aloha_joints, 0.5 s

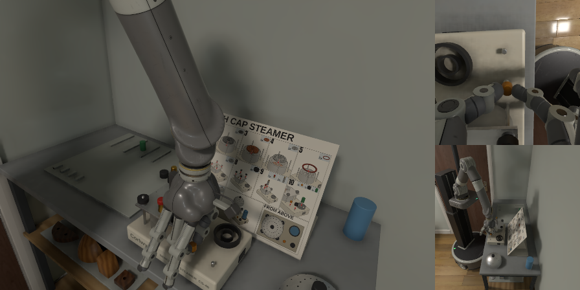R joints 21 36 2 120 -10 28 138, 489 -146 890, 0 0 -100, -95 -31 0, 10, tips 0 -18 175, 30 95 176, 0 16 178, -30 106 171. Torso joints 833. Base. Camera 282 -511 1342, 51 73 -45, 84 -54 7
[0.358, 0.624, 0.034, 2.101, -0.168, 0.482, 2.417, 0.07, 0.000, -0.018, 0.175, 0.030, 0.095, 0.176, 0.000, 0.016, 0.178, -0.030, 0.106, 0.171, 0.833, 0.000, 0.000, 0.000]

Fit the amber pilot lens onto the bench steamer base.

[0.355, 0.638, 0.032, 2.098, -0.164, 0.468, 2.420, 0.00, 0.000, -0.001, 0.167, 0.030, 0.096, 0.176, 0.000, -0.011, 0.164, -0.030, 0.108, 0.170, 0.833, 0.000, 0.000, 0.000]
